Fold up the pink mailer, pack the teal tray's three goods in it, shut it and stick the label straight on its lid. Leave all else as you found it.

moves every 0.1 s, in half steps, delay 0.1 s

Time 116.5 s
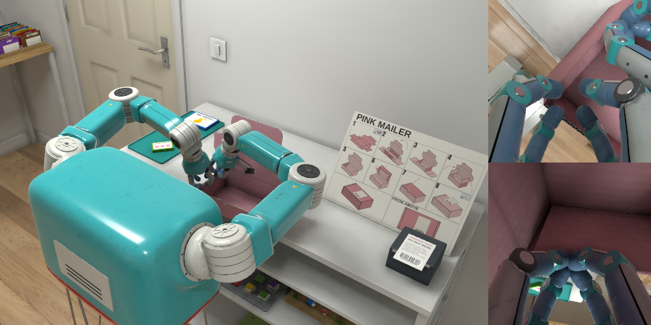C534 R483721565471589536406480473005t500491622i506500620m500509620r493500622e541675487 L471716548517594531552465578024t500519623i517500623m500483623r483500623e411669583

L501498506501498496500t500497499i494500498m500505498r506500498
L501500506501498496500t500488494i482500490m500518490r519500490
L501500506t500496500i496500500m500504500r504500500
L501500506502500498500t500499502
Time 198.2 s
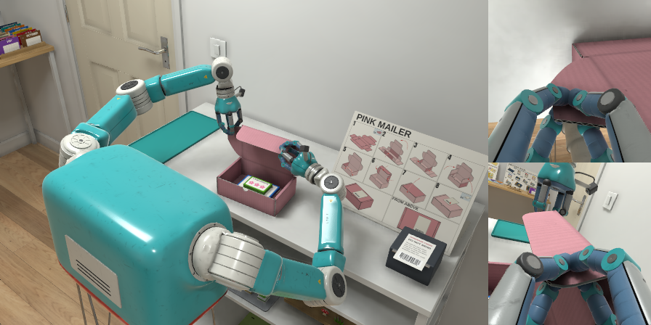C534 R533692556439489579567546558001t500496621i507500618m500511620r489500620e552724448 L493698594512599488598490520000t500506622i507500623m500493623r492500622e417665587

R499478496450500534500t502523480m504474479r525492480
R500480498450500534500t502523481m504474480r525491481
R500480500452502531500t502523481m504474480r525491481
R502480500453502529500t502523480m504475480r525491480 Lt501477481i465499467m501536466r534499468
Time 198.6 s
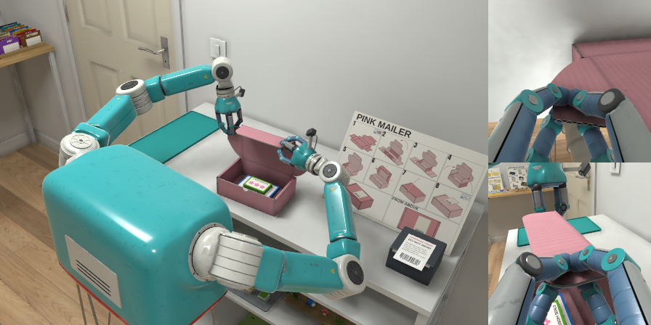C534 R533689556440504580551579534001t500496621i507500618m500510620r489500620e561712446 L493698594512599488598490520000t500506622i507500623m500493623r492500622e417665587

R502482502457500528500t502523481m504475481r525491481
R502482502463500527500t502523481m504475481r525490481
R502486500473500518500t501513491i486500490m502486491r514496491 Li465499467m501536466r534499468
Rt500500499i499500500m500499500r501500500 Li465499467m501536466r534499468
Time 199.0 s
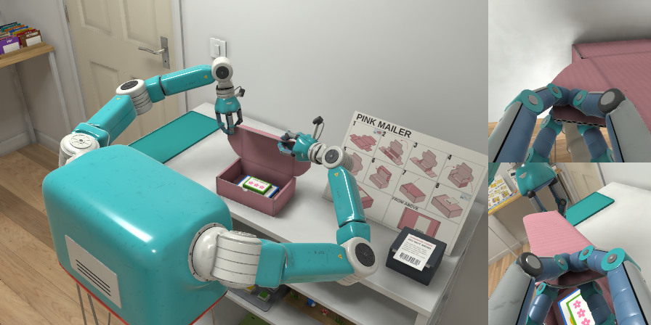C534 R533685557438517576532595505001t500496621i507500618m500510620r489500620e566701448 L493698594512599488598490520000t500506622i507500623m500493623r492500622e417665587

Rt500499500i501500500m500502500r499500500 Lt501477481i465499467m501536466r534499468
Rt500498500i503500500m500503500r497500500 Lt501477481i465499467m501536466r534499468
R500496498500500500500t500497500i503500500m500503500r497500500 Lt501477481i465499467m501536466r534499468
Rt500488500i508500501m500509501r492500500 Lt501477481i465499467m501536466r534499468
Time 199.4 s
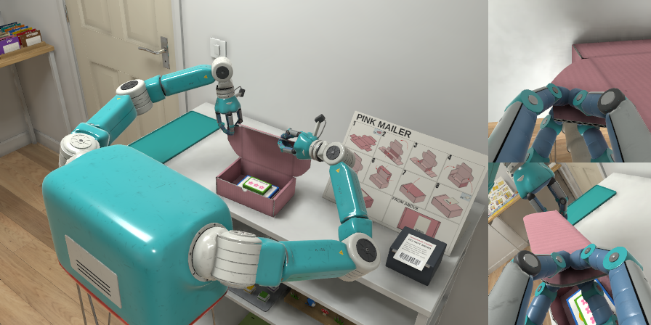C534 R534685557437519576529596500006t500493622i509500619m500513621r487500621e567699449 L493698594512599488598490520000t500506622i507500623m500493623r492500622e417665587

R498496498t500485500i508500502m500510501r490500501 Lt501477481i465499467m501536466r534499468
Rt500489501i507500503m500507502r493500502 Lt501477481i465499467m501536466r534499468
Rt500496501i505500503m500502502r498500502 Lt501477481i465499467m501536466r534499468
Ri504500502r501500501 Lt501477481i465499467m502536465r534499467
